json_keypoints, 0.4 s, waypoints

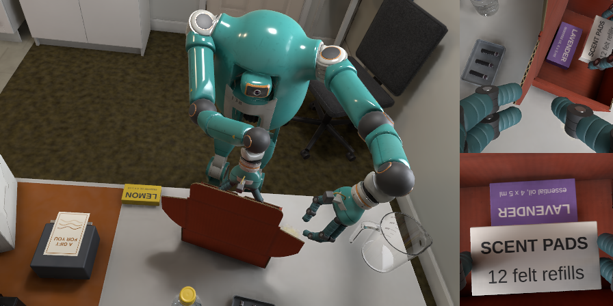R 569 87 106, 36 -1 -93, 1 -100 1, 105, tips 0 -62 146, 12 60 147, -12 60 147. L 648 279 264, 17 -47 -86, -93 -36 1, 25, tips 0 22 145, 12 -20 146, -12 -20 146. Base. Camera 1122 129 991, -64 -11 -76, -30 95 12
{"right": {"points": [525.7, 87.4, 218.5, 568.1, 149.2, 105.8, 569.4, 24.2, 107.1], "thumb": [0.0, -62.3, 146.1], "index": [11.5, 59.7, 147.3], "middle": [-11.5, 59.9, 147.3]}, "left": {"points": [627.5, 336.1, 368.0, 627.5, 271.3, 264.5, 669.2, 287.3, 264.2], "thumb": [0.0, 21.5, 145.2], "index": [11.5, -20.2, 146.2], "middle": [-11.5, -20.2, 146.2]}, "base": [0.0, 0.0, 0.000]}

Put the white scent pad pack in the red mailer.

{"right": {"points": [525.1, 88.1, 159.6, 567.5, 142.6, 47.0, 568.7, 32.3, 48.1], "thumb": [0.0, -53.3, 147.1], "index": [11.5, 54.7, 147.3], "middle": [-11.5, 54.9, 147.3]}, "left": {"points": [627.5, 336.0, 367.8, 627.3, 271.2, 264.3, 669.5, 287.3, 264.0], "thumb": [0.0, 21.9, 145.2], "index": [11.5, -20.6, 146.3], "middle": [-11.5, -20.6, 146.3]}, "base": [0.1, -0.1, 0.000]}
